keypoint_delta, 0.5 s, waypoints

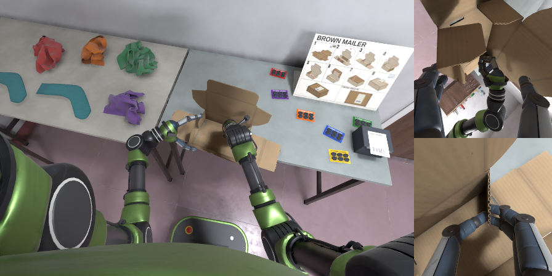R 148 822 449, 37 88 29, 62 0 -79, 0, tips 0 2 141, 12 17 146, -12 15 145. L -48 748 418, 88 43 18, 22 -72 65, 126, tips 0 75 146, 12 -78 145, -12 -72 147. Base. Camera 1642, 0 89 46, 100 0 0

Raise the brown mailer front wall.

R501513498498502497498501497t500518488i500480493m500483493 L461496463498502503500501501t500500500i500507503m500499500 B500500500
